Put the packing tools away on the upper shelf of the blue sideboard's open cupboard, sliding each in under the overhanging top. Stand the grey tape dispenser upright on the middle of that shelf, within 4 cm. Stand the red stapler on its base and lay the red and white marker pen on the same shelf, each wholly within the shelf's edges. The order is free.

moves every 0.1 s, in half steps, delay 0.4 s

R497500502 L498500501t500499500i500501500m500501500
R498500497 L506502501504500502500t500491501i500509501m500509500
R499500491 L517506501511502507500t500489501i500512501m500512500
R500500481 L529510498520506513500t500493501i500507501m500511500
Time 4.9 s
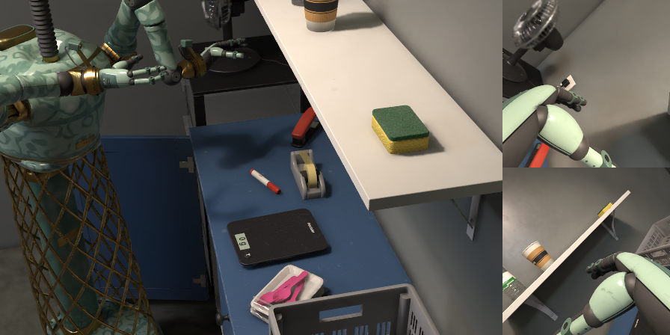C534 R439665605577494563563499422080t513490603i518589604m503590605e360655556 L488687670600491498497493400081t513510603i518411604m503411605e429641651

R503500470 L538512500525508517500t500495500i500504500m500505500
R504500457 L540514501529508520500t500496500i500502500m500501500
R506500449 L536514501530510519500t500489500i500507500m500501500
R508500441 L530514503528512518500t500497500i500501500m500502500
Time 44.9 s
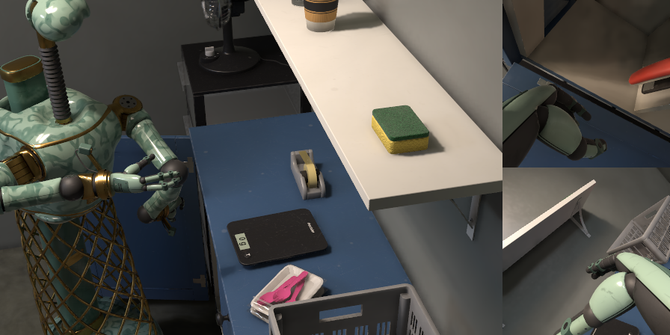C534 R446708566578494563563499422080t513490603i518589604m503590605e344713546 L431830685502588548450542424020t512483604i512439606m505464562e440757633

Lt501518497i504484497m499454525
Lm500467508
Lm500483500
hold
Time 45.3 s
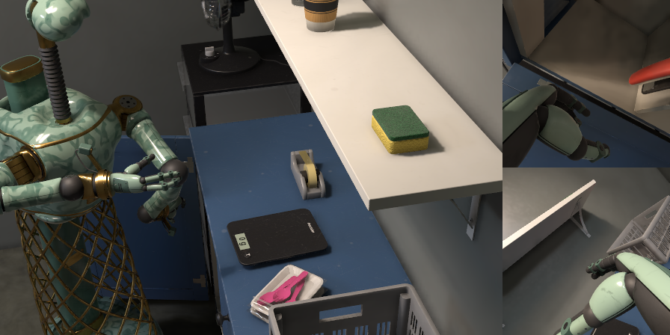C534 R446708566578494563563499422080t513490603i518589604m503590605e344713546 L431830685502588548450542424045t512497606i514422607m504457589e440757633

hold
hold
hold
hold
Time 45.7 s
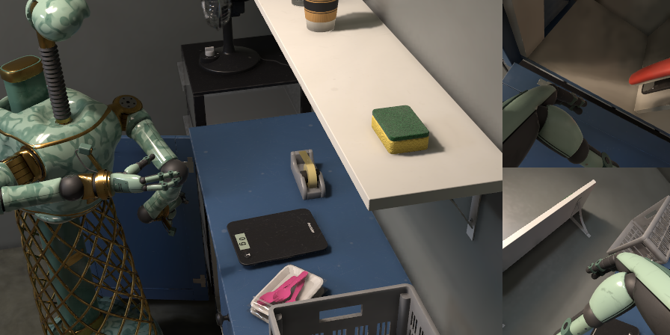C534 R446708566578494563563499422080t513490603i518589604m503590605e344713546 L431830685502588548450542424081t513510603i517413605m503413605e440757633

L500478488501498502500
L501454476502498503500
L503432463503500505500e511426477
L503416456504500507500
L503408456
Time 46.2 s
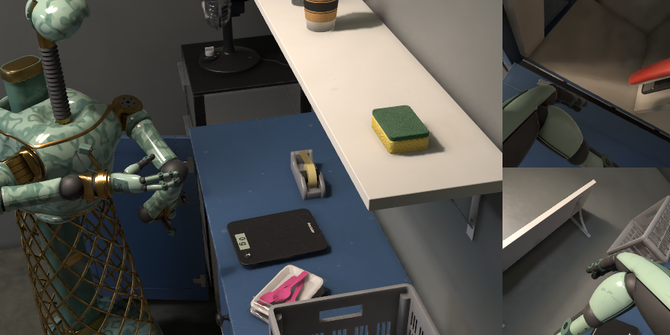C534 R446708566578494563563499422080t513490603i518589604m503590605e344713546 L431828684501588548451542424081t513511603i517413605m503411605e441755632

L503406456503502501500
L504406457502504499500
L508406460501504497500
L515406463501506494500
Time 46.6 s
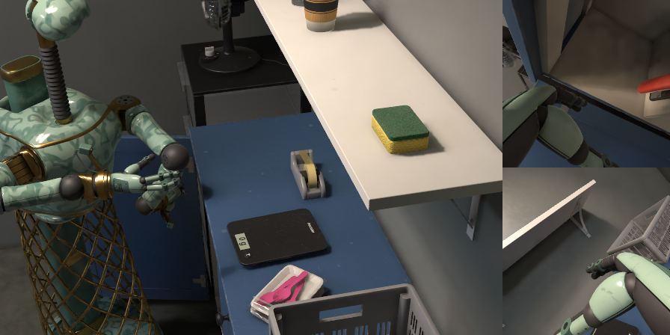C534 R446708566578494563563499422080t513490603i518589604m503590605e344713546 L432811674498587550449542425081t513511603i517413605m503411605e443737628

L525408464501508490500
L542414469500514488500
L557422474500520488500
L568430477498522489500
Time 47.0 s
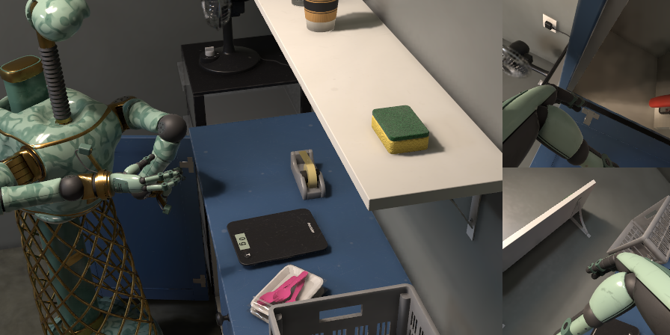C534 R446708566578494563563499422080t513490603i518589604m503590605e344713546 L434790665502587550447543427081t513511603i518413605m503411605e442715630

L577438476496522490500
L582442477497522492500
L586446475499524494500
L587448474497524495500
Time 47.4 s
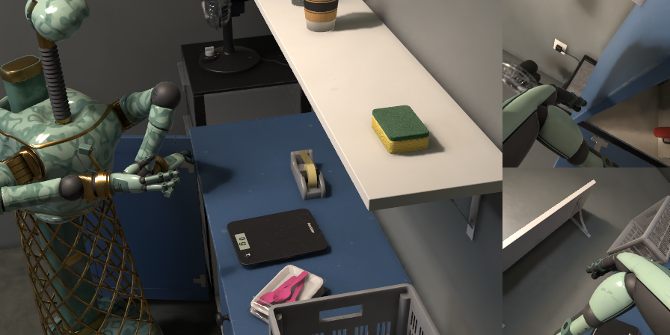C534 R446708566578494563563499422080t513490603i518589604m503590605e344713546 L444775659513586548443547432081t513511603i518412605m503411605e440702637

L587448474496522498500
L587446474496520500500
L588448476497522502500
L588448476498522504500
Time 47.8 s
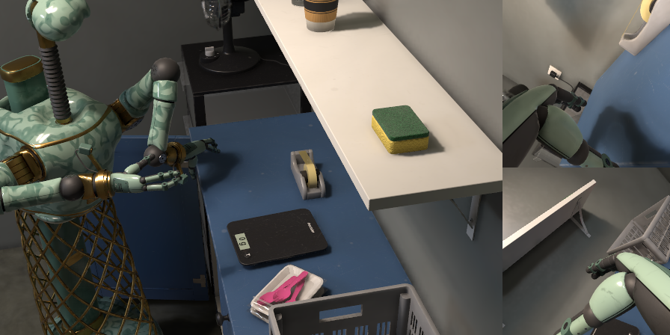C534 R446708566578494563563499422080t513490603i518589604m503590605e344713546 L464761652525587542433547442081t513511603i518412605m503411605e440690652

L588448476496522505500
L591452476497524507500
L594458477498526508500
L597466478497528511500
